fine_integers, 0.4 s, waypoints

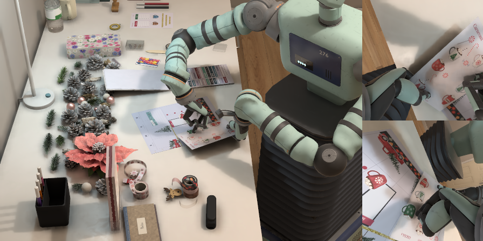R 421 -224 22, 34 9 -94, -75 63 -21, 0, tips 18 37 68, 15 38 104, 5 37 63. L 338 -147 27, -30 -81 -51, -2 -53 85, 0, tips 14 -35 103, 18 -40 105, 4 -42 104. Camera 1504 784 1300, -55 -54 -64, -70 71 0
42120,-22409,2156,-12113,25083,-900,0,1777,3660,6756,1487,3760,10367,520,3681,6273,33755,-14723,2680,21121,-1972,-3092,0,1363,-3457,10335,1804,-4005,10479,405,-4246,10406

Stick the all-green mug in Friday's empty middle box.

41995,-23010,1658,-12127,25102,-902,0,1779,3712,6761,1287,4462,10568,526,3654,6287,33800,-14709,2727,21149,-1967,-3103,0,2224,-6745,8306,1406,-1431,8811,430,-2909,9508
